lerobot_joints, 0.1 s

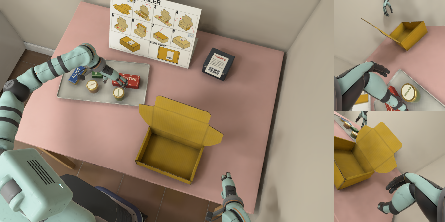R joints 8 55 39 114 112 -105 17, 427 -451 963, 15 7 -99, 90 40 17, 35, tips 13 16 104, 17 63 105, 3 63 105. L joints 75 50 -51 74 124 -81 -19, 603 146 914, 0 0 -100, -26 97 0, 77, tips 13 6 105, 18 -85 106, 3 -84 106. Torso joints 196. Base. Camera 186 -351 2080, 33 19 -93, 49 -87 0
{"right_j1.pos": 7.7, "right_j2.pos": 54.6, "right_j3.pos": 38.6, "right_j4.pos": 114.1, "right_j5.pos": 111.6, "right_j6.pos": -105.2, "right_j7.pos": 17.4, "right_grip.pos": 43, "right_thumb_x.pos": 12.8, "right_thumb_y.pos": 15.7, "right_thumb_z.pos": 104.4, "right_index_x.pos": 17.4, "right_index_y.pos": 62.9, "right_index_z.pos": 105.4, "right_middle_x.pos": 3.2, "right_middle_y.pos": 63.4, "right_middle_z.pos": 105.4, "left_j1.pos": 75.2, "left_j2.pos": 50.1, "left_j3.pos": -50.7, "left_j4.pos": 74.4, "left_j5.pos": 123.5, "left_j6.pos": -81.1, "left_j7.pos": -18.8, "left_grip.pos": 96, "left_thumb_x.pos": 12.7, "left_thumb_y.pos": 5.5, "left_thumb_z.pos": 104.7, "left_index_x.pos": 17.8, "left_index_y.pos": -84.5, "left_index_z.pos": 105.6, "left_middle_x.pos": 3.3, "left_middle_y.pos": -83.8, "left_middle_z.pos": 105.6, "t1.pos": 196.2, "forward.pos": 0.0, "left.pos": 0.0, "turn_left.pos": 0.0}

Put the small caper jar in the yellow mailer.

{"right_j1.pos": 7.7, "right_j2.pos": 54.7, "right_j3.pos": 38.6, "right_j4.pos": 114.1, "right_j5.pos": 111.6, "right_j6.pos": -105.2, "right_j7.pos": 17.4, "right_grip.pos": 43, "right_thumb_x.pos": 13.0, "right_thumb_y.pos": 14.8, "right_thumb_z.pos": 105.0, "right_index_x.pos": 17.4, "right_index_y.pos": 63.2, "right_index_z.pos": 105.6, "right_middle_x.pos": 3.3, "right_middle_y.pos": 62.6, "right_middle_z.pos": 105.4, "left_j1.pos": 72.6, "left_j2.pos": 48.8, "left_j3.pos": -50.7, "left_j4.pos": 73.7, "left_j5.pos": 121.2, "left_j6.pos": -78.9, "left_j7.pos": -21.0, "left_grip.pos": 96, "left_thumb_x.pos": 12.7, "left_thumb_y.pos": 4.8, "left_thumb_z.pos": 104.8, "left_index_x.pos": 17.7, "left_index_y.pos": -84.5, "left_index_z.pos": 105.6, "left_middle_x.pos": 3.4, "left_middle_y.pos": -83.4, "left_middle_z.pos": 105.5, "t1.pos": 196.2, "forward.pos": 0.0, "left.pos": 0.0, "turn_left.pos": 0.0}
